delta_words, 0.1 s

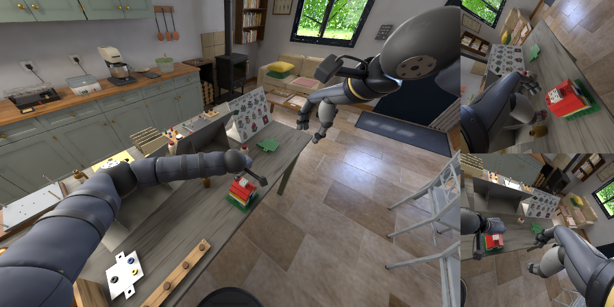R 205 229 328, -1 100 -1, -14 1 99, 43, tips 15 18 124, 24 76 126, 6 76 126, -10 40 66, -22 39 60. L 45 516 421, -19 97 15, -56 2 -83, 43, tips 15 -17 124, 24 -76 125, 7 -76 125, -10 -40 62, -22 -40 56. Base. Head 0 43. Camera 710, 0 68 73, 100 0 0

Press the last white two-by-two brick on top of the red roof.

R left 1 up 1 tipaway 0 close 1t500500500i500499500l500500500 L left 37 up 50 near 14 tipnear 1 ccw 4 tipright 2 open 1t500500500i500500500m500500500r500501503l501500502 B500500500 E501500
